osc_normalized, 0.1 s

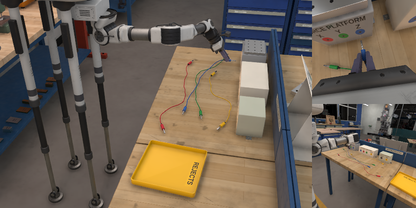R 863 240 58, 57 -1 -82, -2 -100 1, 13. Base. Camera 845 -1646 971, -17 82 -55, 98 20 -1

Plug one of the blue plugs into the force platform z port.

[0.035, -0.003, 0.004, 0.000, 0.000, 0.000, 1.00, 0.000, 0.000, 0.000]
